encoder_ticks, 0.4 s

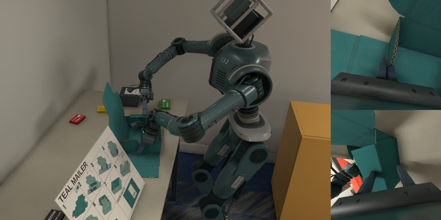R joints 73 50 -96 97 111 -44 33, 460 -118 85, 4 65 -76, -3 -76 -65, 61. L joints 70 33 -101 100 44 -66 80, 492 117 18, 41 0 -91, -1 -100 0, 3. Torso joints 426. Base. Camera 498 1433 986, -8 -87 -49, -100 8 3
2874,2620,960,3150,3310,1546,2418,61,2846,2425,901,3183,2553,1296,2959,3,426,0,0,2048

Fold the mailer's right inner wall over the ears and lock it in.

2999,2493,864,3155,3144,1456,2684,62,2834,2422,895,3170,2541,1314,2961,0,423,0,0,2048
